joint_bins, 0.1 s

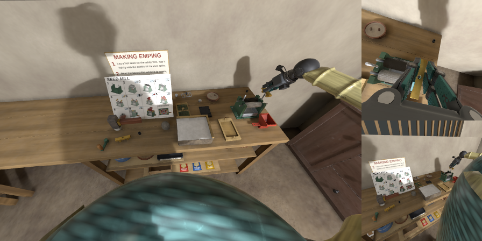R joints 95 66 86 96 82 58 18, 872 -450 208, 53 13 -84, 24 -97 0, 17. Torso joints 632. Camera 127 10 676, 63 10 -77, 15 -99 0

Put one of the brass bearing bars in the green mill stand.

128 128 128 128 128 128 128 0 128
